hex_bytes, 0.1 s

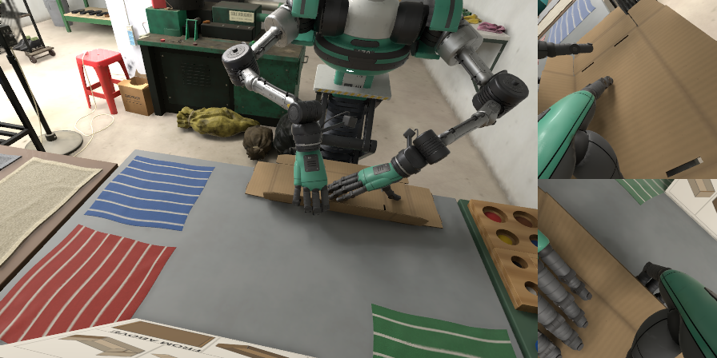R 148 525 554, 13 97 18, 7 17 -98, 96, tips 18 -31 114, 23 83 106, 4 84 111, -13 78 106, -32 70 92. L 293 563 593, 2 100 -2, 99 -3 -15, 96, tips 21 38 105, 27 -144 97, 6 -155 100, -15 -143 99, -39 -125 83. Base. Camera 1357, 3 65 76, 100 -5 0

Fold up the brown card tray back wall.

80B7D88078008008000058008008008008008008008008008008008008008008008008008008008008000008008008008008008008097E17DC7DB7D77D0800800800800800800
